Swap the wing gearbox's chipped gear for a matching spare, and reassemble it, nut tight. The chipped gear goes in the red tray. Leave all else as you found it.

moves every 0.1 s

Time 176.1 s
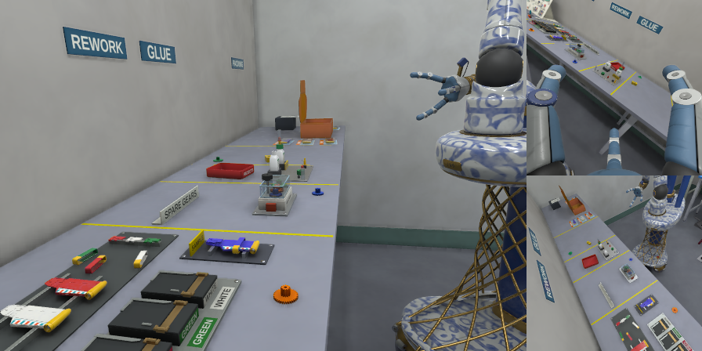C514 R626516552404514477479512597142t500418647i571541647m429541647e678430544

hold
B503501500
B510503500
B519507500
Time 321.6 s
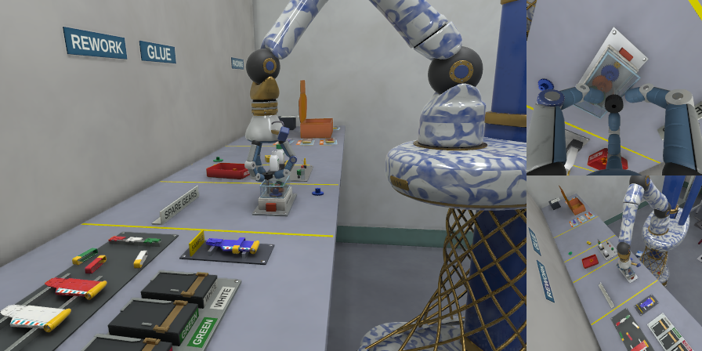C514 R497555455500600500400500500034t500475632i522513633m478513633e551437476

R500500500500447500500
R500500500500447500500
R500500500500447499500e497508520
R500499500500447500500
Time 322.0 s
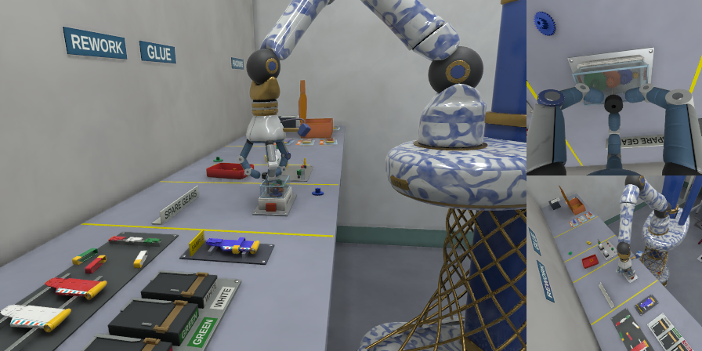C514 R497555455500600500431500428034t500475632i522513633m478513633e550439484

R500500500500447500500
R500500500500447500500
R500500500500447500500
R500500500500447500500e497511519
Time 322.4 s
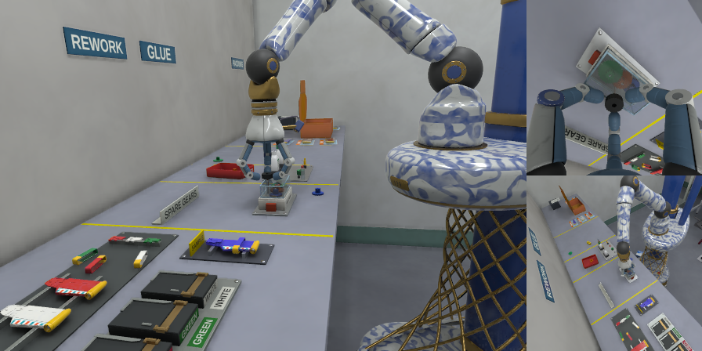C514 R497555455500600500493500400034t500475632i522513633m478513633e549442491

R501500500501447500500
R500500501501447500500
R500500500500447500500e498513518
R500500500500447500500
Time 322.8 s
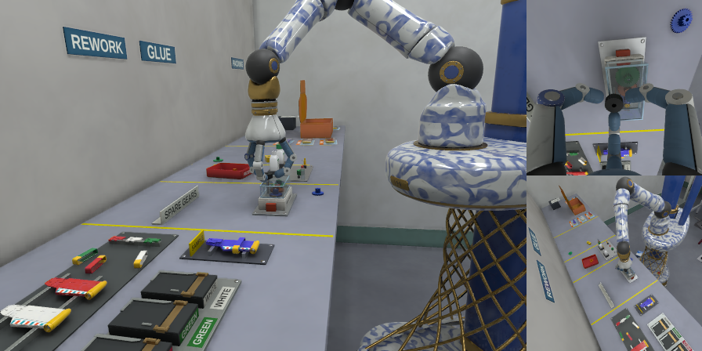C514 R497555455500600500574500433034t500475632i522512633m478513633e548448499

R500500500500447500500
R501500500500447500500
R500500500500449500500e498515516
R500500500500458500500
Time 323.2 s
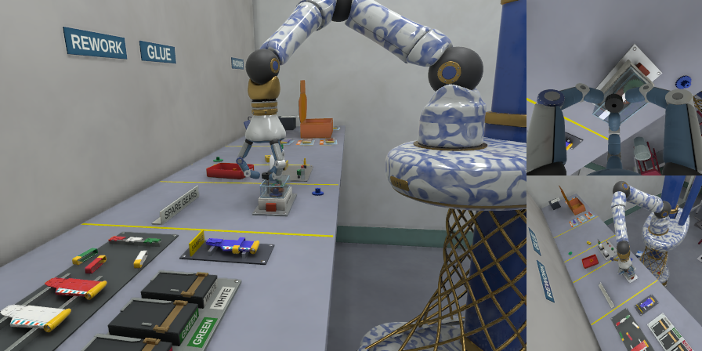C514 R497555455500600500600500496034t500475632i522513633m478513633e547454505

R500500501500470500500
R501500500500483500500
hold
hold
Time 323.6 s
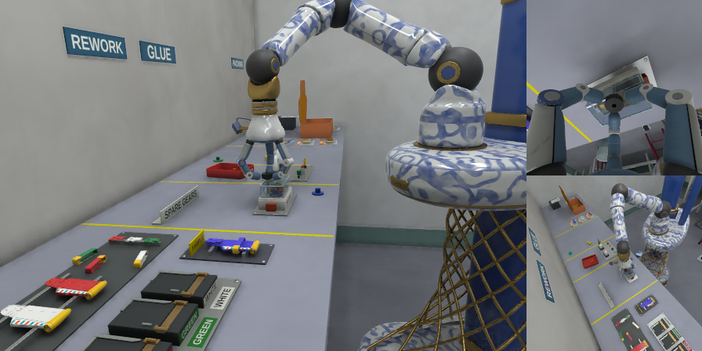C514 R497555455500600500594500534034t500475632i522513633m478513633e547456507

R500500500500502500500t500503501i497499500m502499500
R500501500500504500500t500508501i492496500m507496500
R500501500500514500500t500501500i498499499m502499499
R500500500500526500500t500505497i493496495m507496496
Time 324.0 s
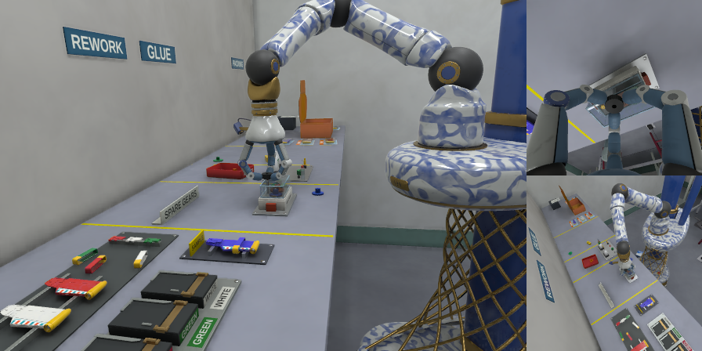C514 R497555455500600500597500525025t500480633i518510633m482510633e547455507

R500500500500540500500t500502500i497498500m503498500e501490492
R500500500500550500500i497498501
R500500500500555500500t500500499i497499499m502498499
R500500500500555500500t500505495i490495493m509494493
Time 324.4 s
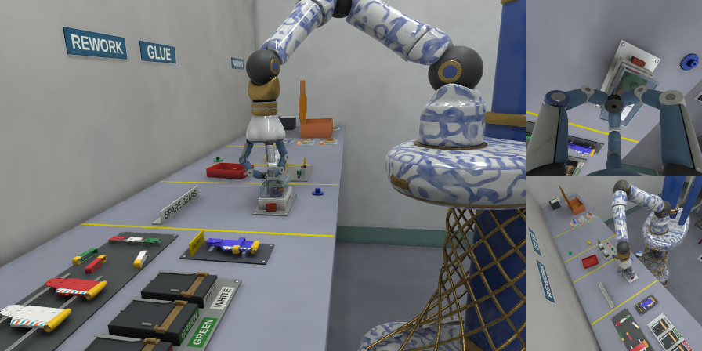C514 R497555455500600500594500467022t500481633i516509633m484510632e547450501

R500500500500556500500t500510492i485491487m515491488
R500500500500556500500e503489485
R500499500500555500500i486492489
R500499500499555500500i486493490
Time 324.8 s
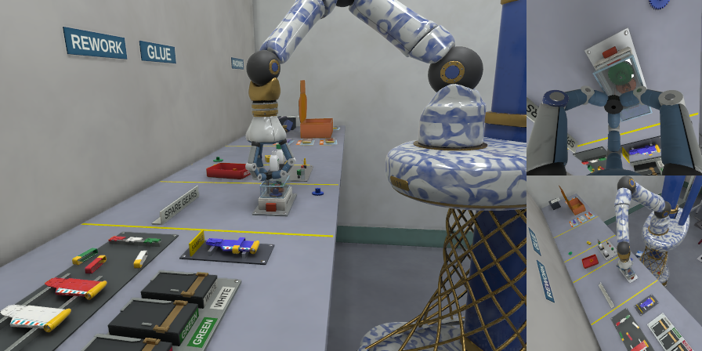C514 R497556455500600500529500404019t500482630i515508630m485508630e549445494

R500499500499556500500t500509495
R500498500500556500500
R500499500500555500500i487492490m514493490
R500499500500555500500
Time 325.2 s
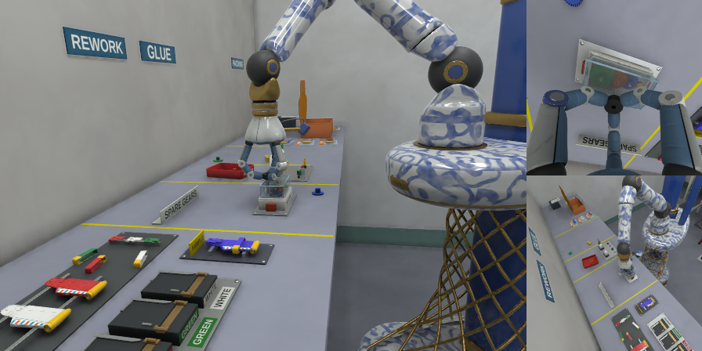C514 R497556455500600500457500410019t500482631i515509630m485508630e550440485

R500499501500555500500e502494485
R500499500500555500500
R501499500499555500500
R501499500499555500500
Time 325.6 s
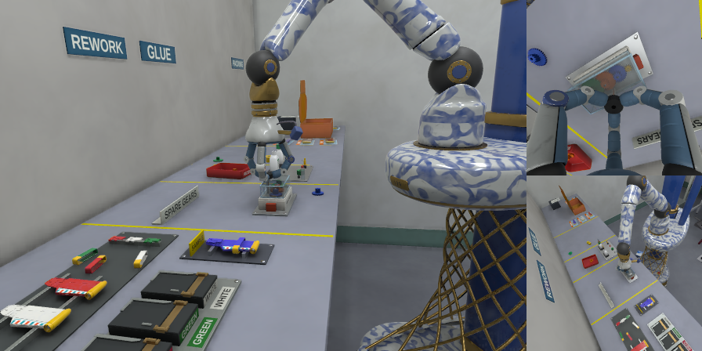C514 R497556455500600500402500481019t500482630i515508630m485509630e551437478

R501499500500555500500
R501499500500555500500
R501499500500555500500e503496485
R501499500500555500500
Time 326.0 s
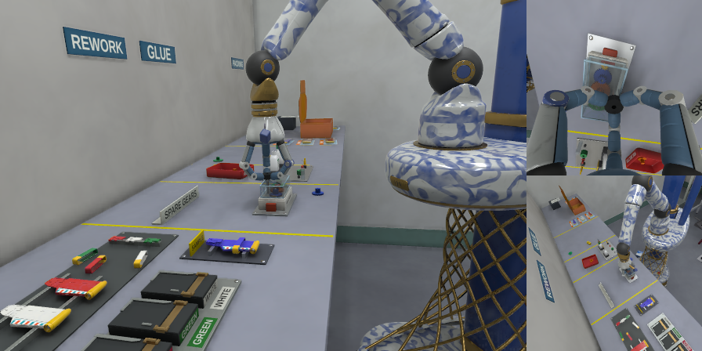C514 R497556455500600500420500559019t500482630i515508630m485509630e551436471

R501499500500555501500
R501499500500555501500
R501499500500556500500
R500499500500555500500e502499486
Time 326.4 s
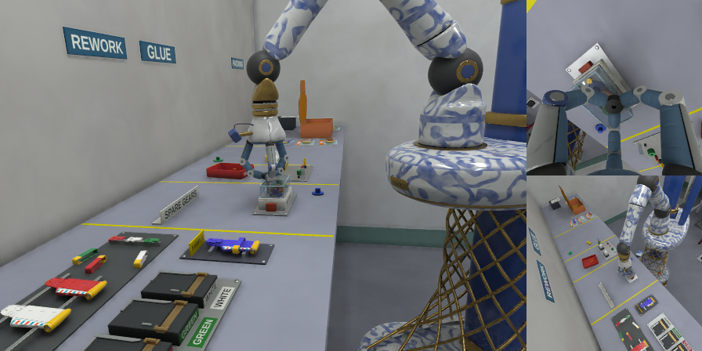C514 R497556455500600500490500599019t500482631i515508630m485509630e552435464

R500498500500555500500
R500498500500556500500
R500499500501555500500
R500498500501553501500
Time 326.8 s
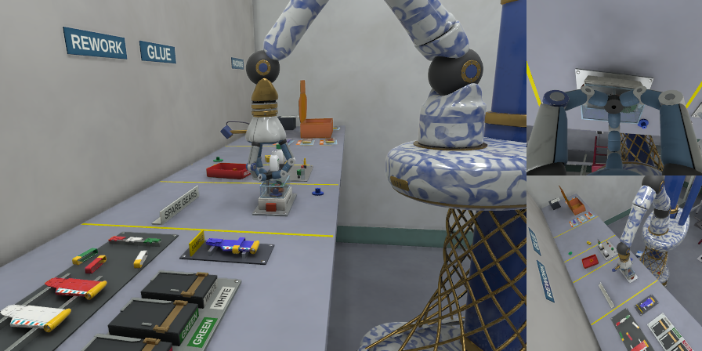C514 R497556455500600500567500574019t500482631i515508630m485509630e553435457

R500498500500544501500
R500498500500532500500
R500498500500517500500
hold
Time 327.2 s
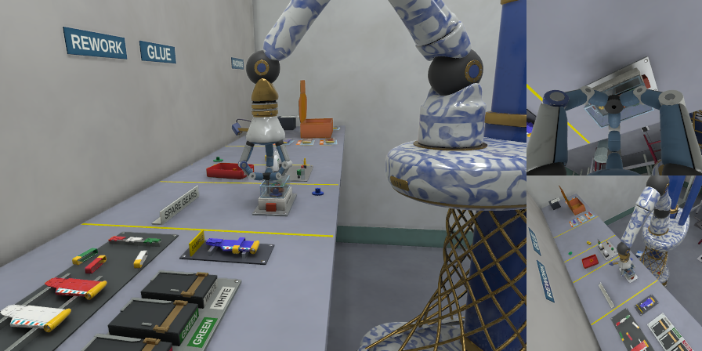C514 R497556455500600500594500534019t500482631i515508631m485509630e554436452

Rt500505497i490495493m509494493
Rt500505498i490495494m509495494
hold
hold
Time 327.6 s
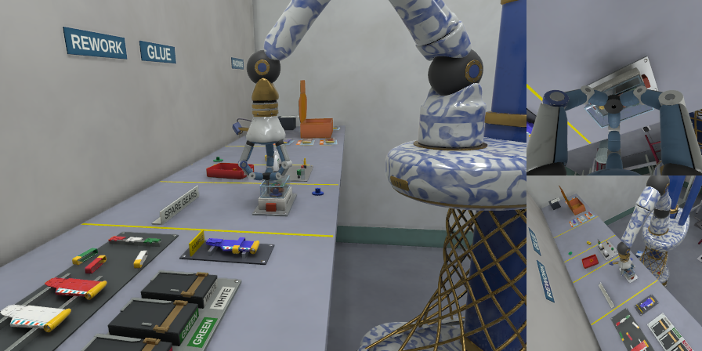C514 R497556455500600500594500534020t500482631i515509631m485509631e554436452

R500498500
R500497500
Re500499503
Rt500506496i490494492m510494492
Rt500507495i488493490m512493490
Rt500509495i487492489m514492489
Rt500504498i493496495m507496495
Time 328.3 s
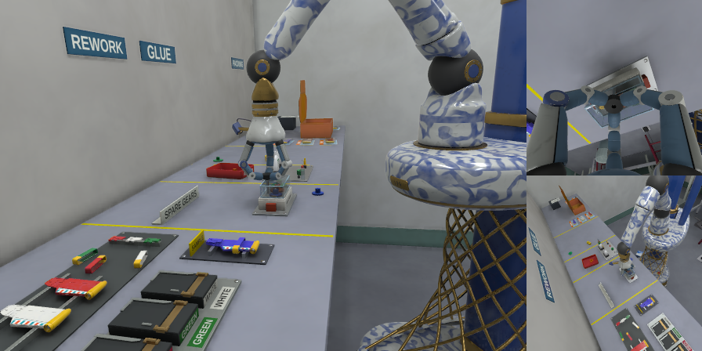C514 R497556455500600500594500534019t500482631i515509631m485509631e554435453

R500497500500499500500t500500501i500500501m500500501
R500497500500497500500t500499500i501500500m499500500
R500497500500495500500t500498500i501501500m499501500
R500499500500483500500t500498499i501501499m499501499
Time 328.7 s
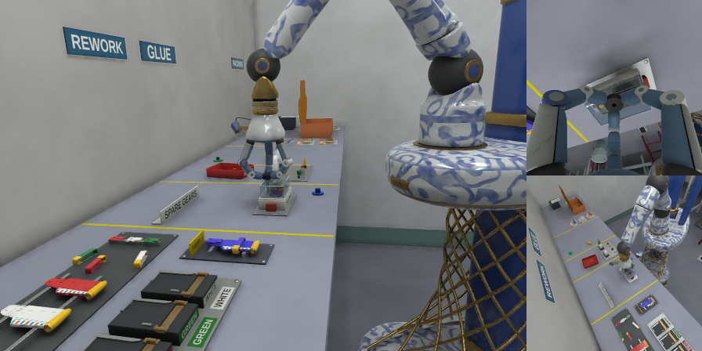C514 R497555455500600500593500538023t500480632i517510632m483509632e554435453

R501499500501464499500t500497499i502501499m498501499
R501500501501452499500t500496500i505502500m496502500
R500500501500448500500m496502501
R500500500500447500500t500498501m497502501
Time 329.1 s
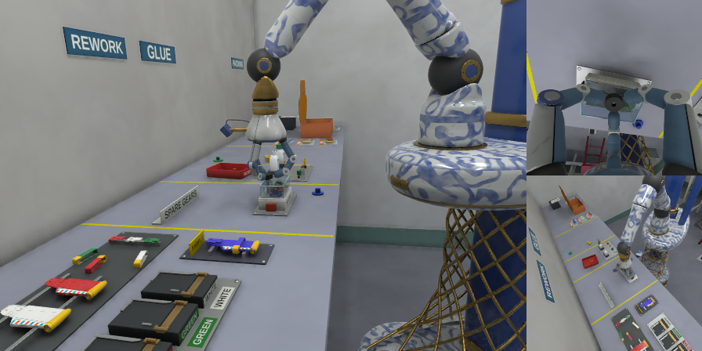C514 R497555455499600500543500590032t500476632i521512632m479511632e554434458

R500500500500447499500t500499501e498500519
R500500500500446499500
R500500501500447500500
R500500500500447500500
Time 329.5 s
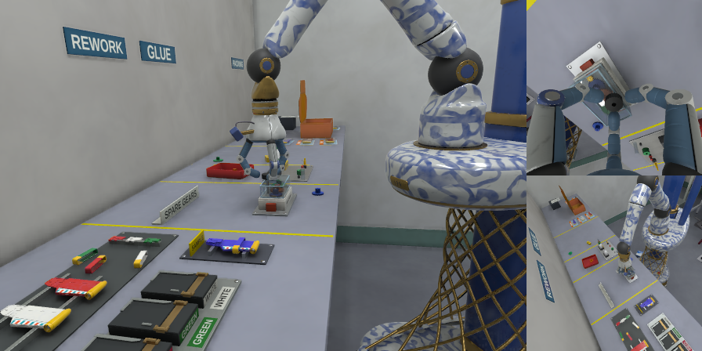C514 R497555455499600500464499593034t500475633i522512632m479512632e553435465

R500500499500447499500
R500500500500447499500
R500500500500447500500
R500500500500447500500e498503519
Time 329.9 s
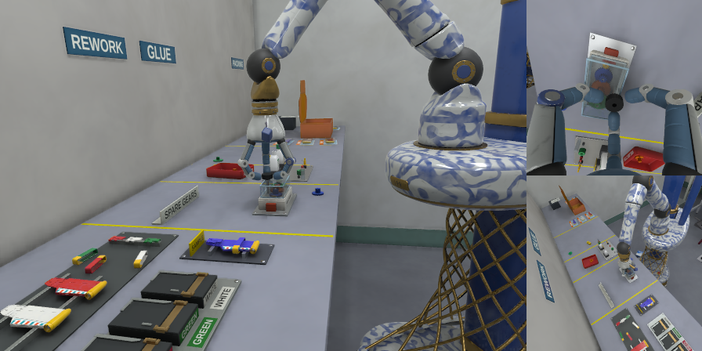C514 R497555455500600500408500539034t500475633i522512632m479512632e552435471

R500499500500447500500
R500499501500447500500
R500500500500447499500
R500500500500447499500
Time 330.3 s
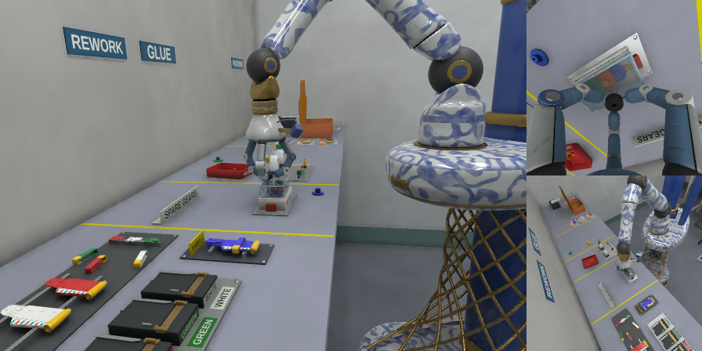C514 R497555455500600500408500461034t500475633i522512632m479512632e551437479

R500500500500446500500
R500500500500447500500e498507519
R500500500500447500500
R500500500500447500500
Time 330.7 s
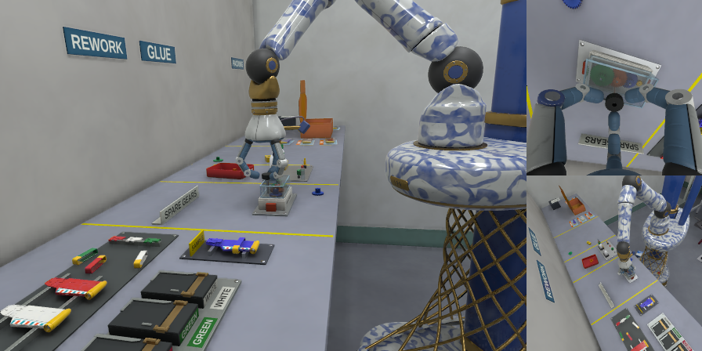C514 R497555455500600500464500407034t500475633i522512632m479512632e550440487

R501500500500447500500
R500500500500447500500e497510519
R500500500500447500500
R500500500500446501500
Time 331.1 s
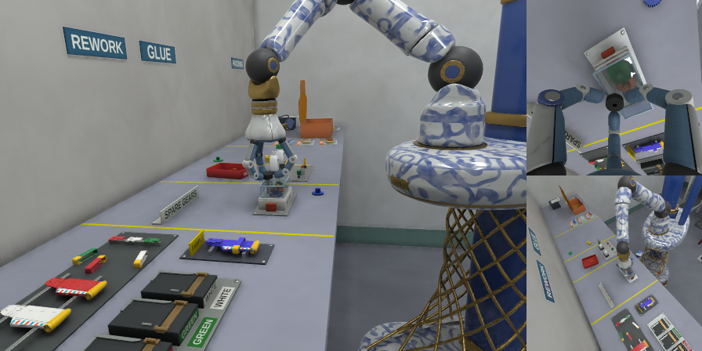C514 R497555455500600500542500409034t500475633i522512632m479512632e549444494

R501500499500446501500
R500500500501447500500e497514518
R500500501501447500500
R500500500500447500500
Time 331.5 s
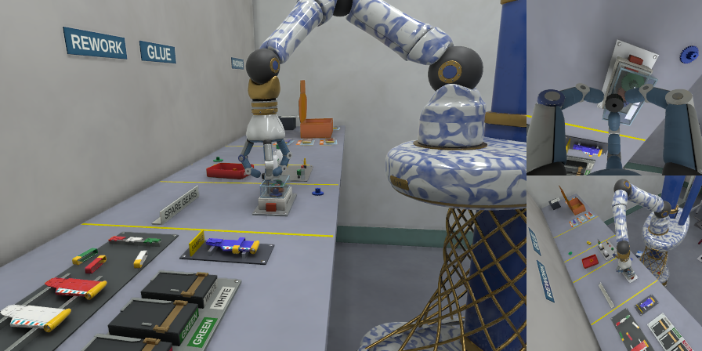C514 R497555455500600500594500467034t500475633i522512632m479512632e548450502

R500500499500447500500
R500500500500453500500
R500500500500463500500e499512511
R500500500500477500500
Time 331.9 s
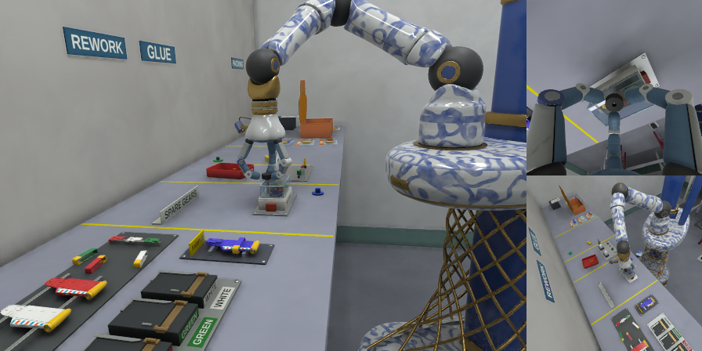C514 R497555455500600500596500529034t500475633i522512632m479512632e547455507

R500500500500490500500
hold
hold
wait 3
R500501500
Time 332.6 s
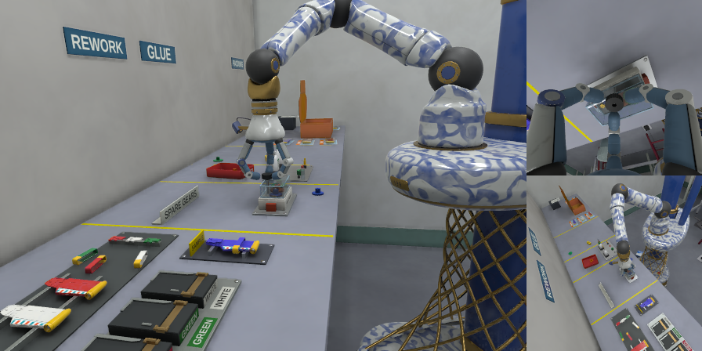C514 R497555455500600500594500534034t500475633i522512632m479512632e547456508

hold
R500501500
hold
hold
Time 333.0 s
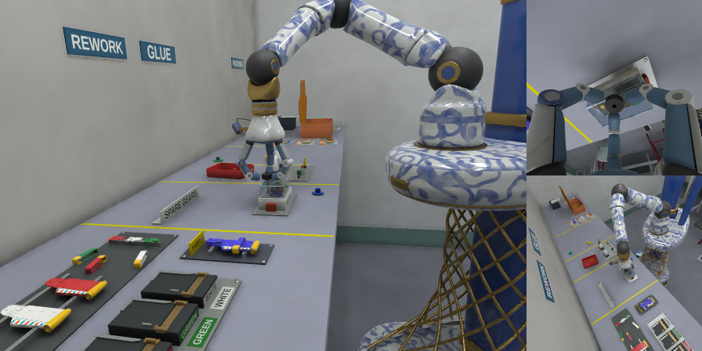C514 R497555455500600500594500533034t500475633i522512632m479512632e547456508

R500500500500501500500t500504500i498499500m502499500
R500500500500504500500t500506500i493496500m507496500
R500500500500514500500i491495500m509495500
R501500500500526500500t500504500i496498500m504498500
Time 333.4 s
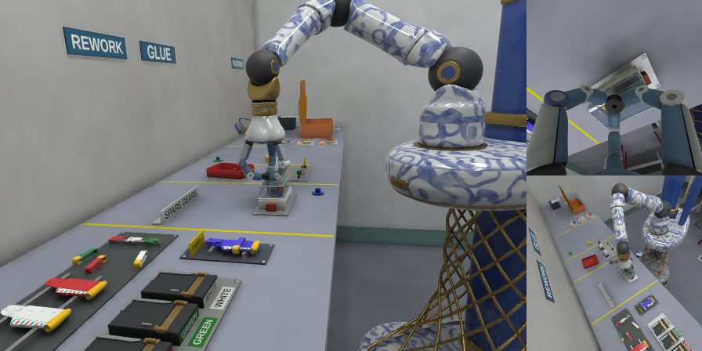C514 R497555455500600500597500524024t500480633i517510633m483510633e547455507

R501500500500539500500t500503500m500500499
R500500500500550500500t500503497i494497495m506496495e501488488
R500500500500555500500t500508494i487493491m513492491
R500500500500555500500t500511491i482490486m518489486
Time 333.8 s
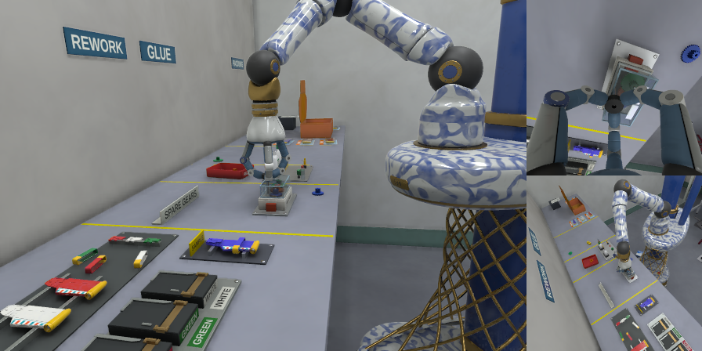C514 R497556455500600500585500448020t500482632i515508631m484509632e547450502

R500500500499555500500t500511493i483491488m517490488
R500499500499556500500
R500499500500556500500
R500499500500555500500e502490484
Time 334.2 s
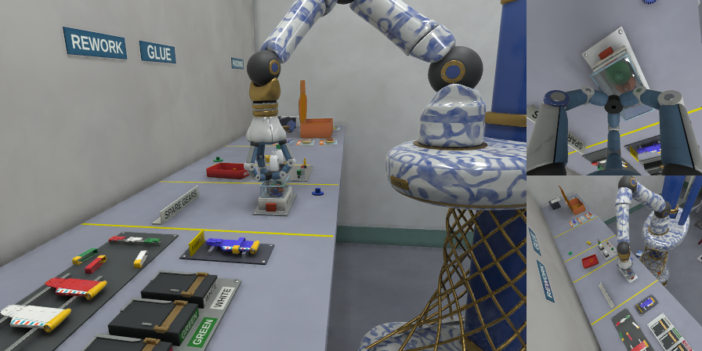C514 R497556455500600500519500402019t500482631i515508631m485508632e549444494

R500499500500555500500
R500499501500555500500
R500499500500555500500
R500499500499555500500
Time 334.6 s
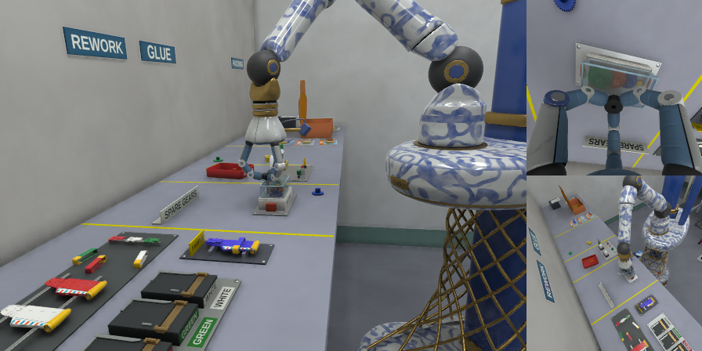C514 R497556455500600500440500420019t500482631i515508631m484508632e550440486

R500499501499556500500
R500499501500555500500e502495485
R501499500500555500500
R501499500499556500500
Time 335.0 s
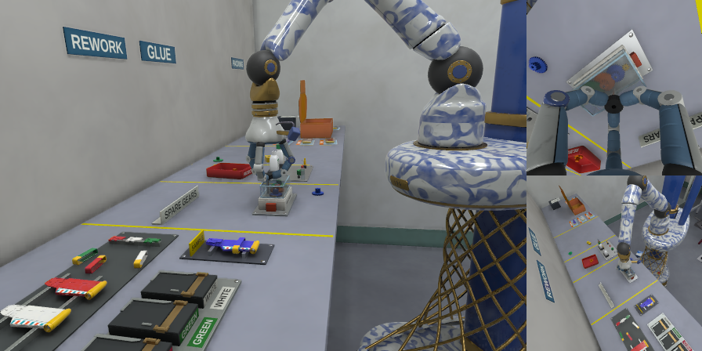C514 R497556455500600500402500480019t500482631i515508631m485508632e551437478

R501499500499556500500
R501499500500555500500
R501499500500555500500
R501499500500555500500
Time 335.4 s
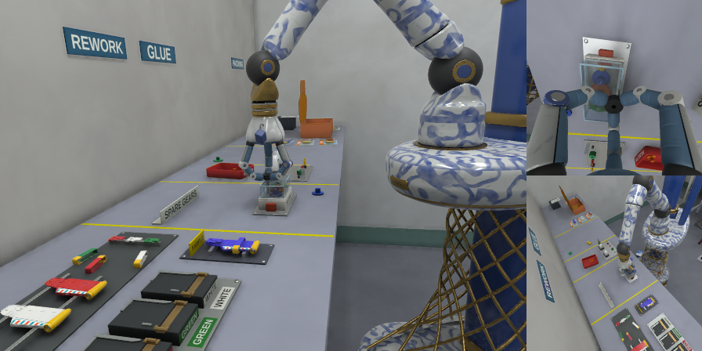C514 R497556455500600500420500560019t500482631i515508631m485508632e551436471

R501499500500555500500e502498486
R501499500500555501500
R501499500500555501500
R501499500500555500500
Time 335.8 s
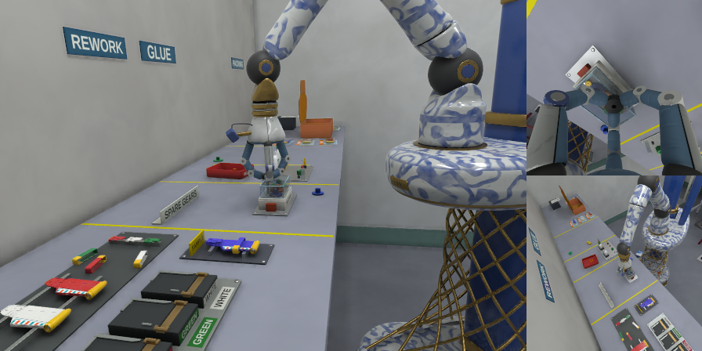C514 R497556455500600500500500600019t500482631i515508631m485508632e552435464

R501499500500555500500
R501499500500555500500
R501499500500555501500e502500486
R501499500500553501500
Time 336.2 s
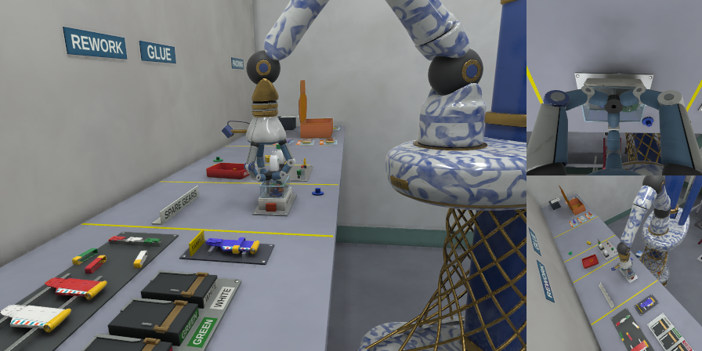C514 R497556455500600500574500568019t500482632i515508631m485508632e553435457

R500499500500544500500
R500499500500532500500m517493488
R500499500500517500500
hold
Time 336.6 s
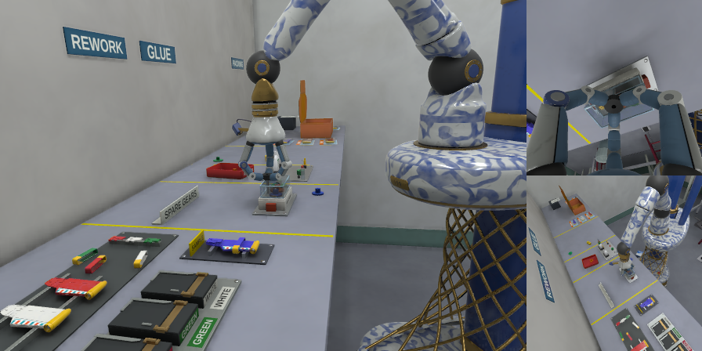C514 R497556455500600500594500533019t500482631i515508631m485508632e553436453

Rt500507496i489494493m512494493
hold
Rt500505497i492495495m509496495
R500499500500499500500t500502499i497498498m504498498
R500498500500498500500t500500499i500500499m500500499
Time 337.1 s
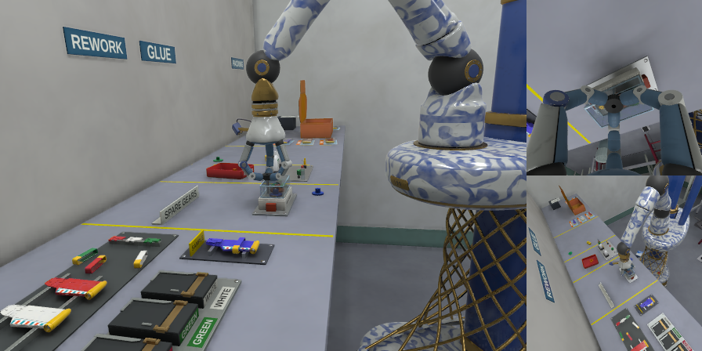C514 R497556455500600500594500534021t500481632i516508632m484508632e553436453

R500498500500496500500t500499500i500500499m500501500
R500499500500491500500t500498499i501501499m499501499
R500499500500474500500t500498499i501501499m499501499
R500499500501456500500t500495500i505503500m496503500
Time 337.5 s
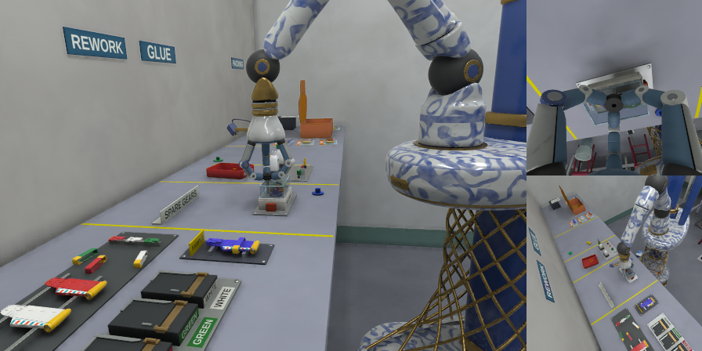C514 R497555455500600500586500552024t500479631i517510632m483509632e553435454

R500500500500448500500m496503500
R500500500500447500500t500497501e498499519
R500500501500447500500
R501500500500447500500
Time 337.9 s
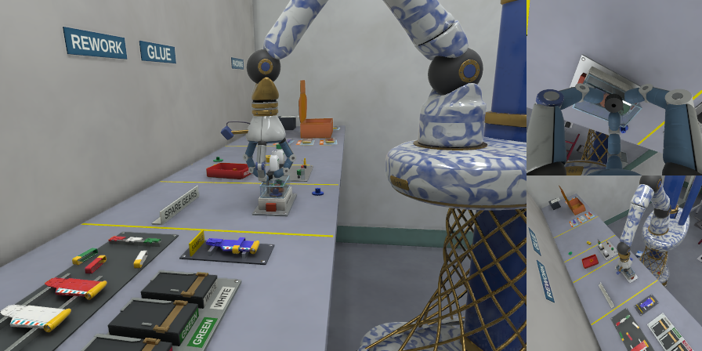C514 R497555455500600500523500597033t500475632i521512632m479512632e553435461

R501500500500447499500
R500500500500447499500
R499500500500447500500
R500500500500447500500
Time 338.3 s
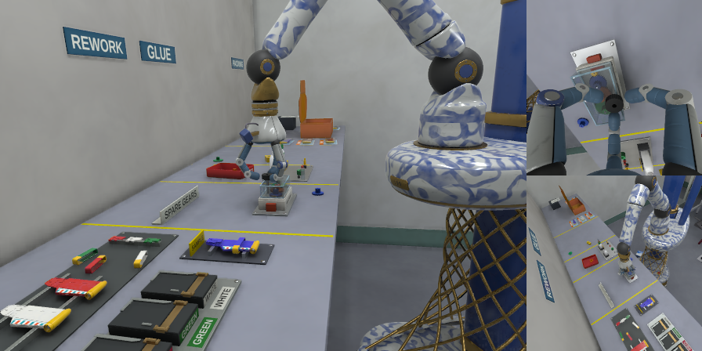C514 R497555455500600500438500579034t500475632i522512632m479512632e552435467

R500499500500447500500e498503519
R500500500500446500500
R500500500500447500500
R500500500500447500500
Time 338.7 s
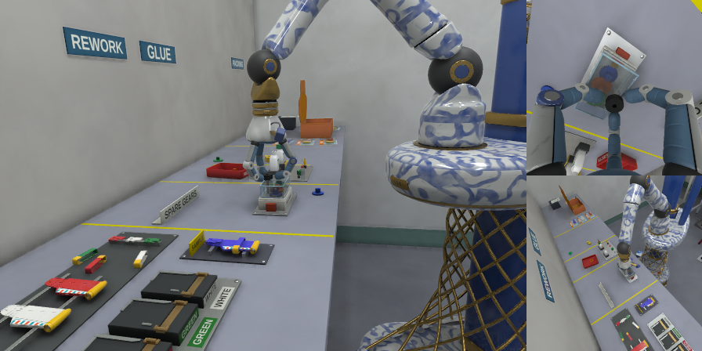C514 R497555455500600500401500510034t500475632i522512632m479512632e551436475

R500500500500447500500
R500500500501447500500
R500500500501447500500e497507519
R500500500500447499500
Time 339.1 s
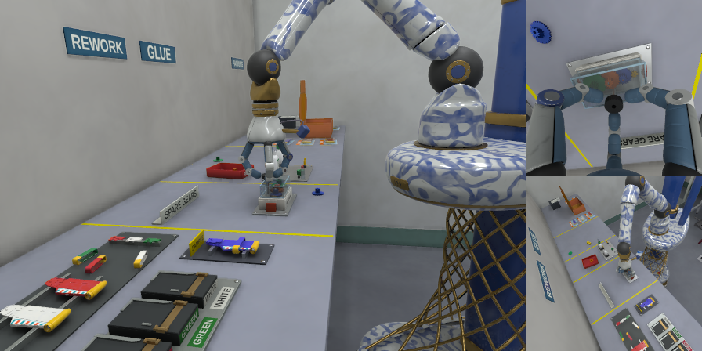C514 R497555455500600500424500435034t500475632i522512632m479512632e550438482

R500499501500447499500
R500500500500447500500
R500500499500447500500
R500500500500447500500
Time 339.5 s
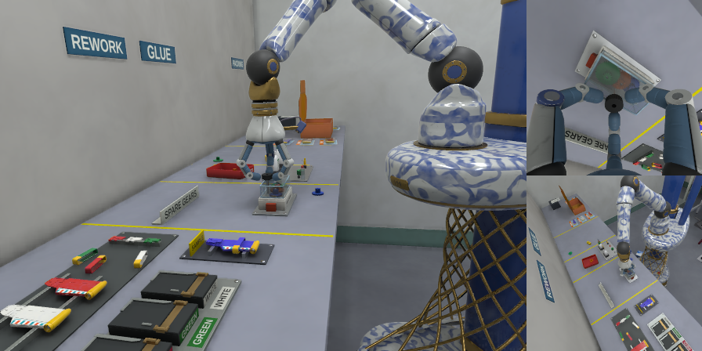C514 R497555455500600500493500400034t500475632i522512632m479512632e549442490

R500500500500447500500e498511519
R501500500500447500500
R500500500500446501500
R500500500500447501500
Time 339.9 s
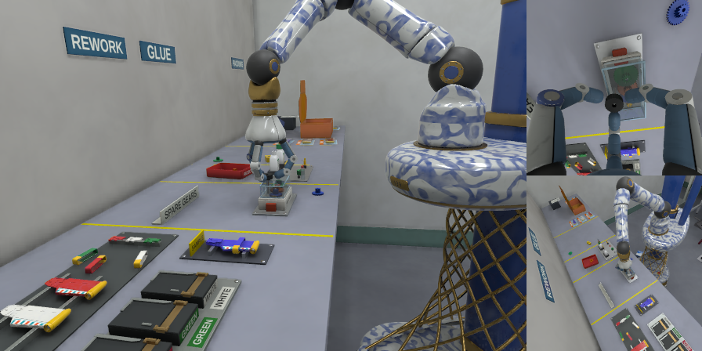C514 R497555455500600500567500426034t500475632i522512632m479512632e548446497

R500500500501447500500e497514517
R500500500501447500500
R500500500500447500500
R500500500500449500500
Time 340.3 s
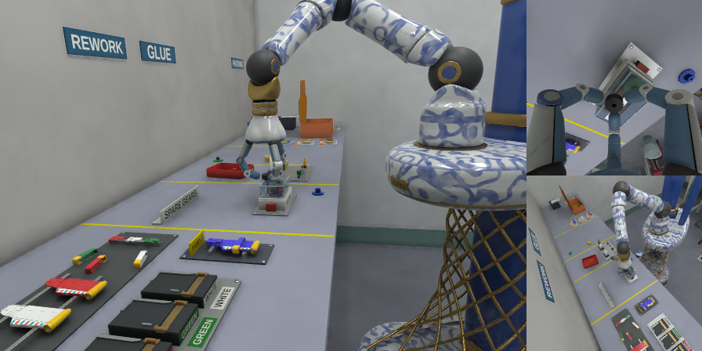C514 R497555455500600500600500496034t500475632i522512632m479512632e547452504

R500500500500457500500
R500500500500469500500e499510510
R500500500500484500500
R500500500500495500500
